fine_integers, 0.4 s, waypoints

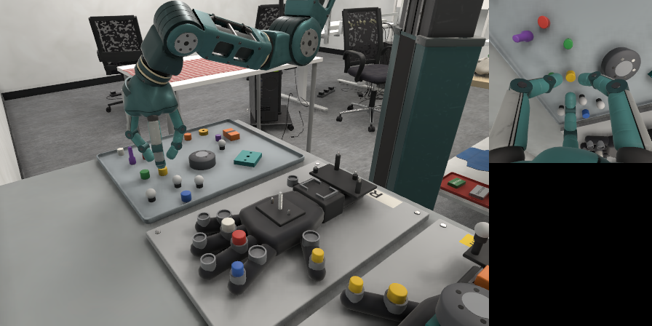R 451 295 47, 0 0 -100, -99 16 0, 29, tips 0 -23 152, 19 11 153, -20 11 152. Base. Camera 211 845 332, 12 -88 -47, -99 -12 -3
45060,29510,4657,20339,-23932,-5,2851,0,-2262,15235,1931,1115,15265,-1970,1137,15244,0,0,0

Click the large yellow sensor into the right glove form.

45074,29538,2423,20260,-24016,-3,2876,0,-2335,15186,1928,1097,15269,-1981,1171,15264,31,0,4
